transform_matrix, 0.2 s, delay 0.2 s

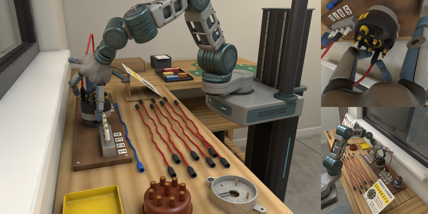R 699 36 1004, 39 -52 -76, 89 43 17, 23, tips 0 -21 158, 123 0 139, 0 21 157, -127 0 136. Base. Camera 755 963 1283, -32 -88 -36, -94 35 -2
matrix: -0.236 0.890 0.391 0.699 0.740 0.425 -0.521 0.036 -0.630 0.167 -0.759 1.004; gripper: 0.023; thumb: 0.000 -0.021 0.158; index: 0.123 0.000 0.139; middle: 0.000 0.021 0.157; ring: -0.127 0.000 0.136
base: 0.000 0.000 0.000

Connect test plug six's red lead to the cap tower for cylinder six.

matrix: -0.235 0.890 0.392 0.699 0.742 0.424 -0.519 0.035 -0.628 0.169 -0.759 1.003; gripper: 0.021; thumb: 0.000 -0.020 0.158; index: 0.124 0.000 0.139; middle: 0.000 0.020 0.157; ring: -0.127 0.000 0.135
base: 0.000 0.000 -0.001
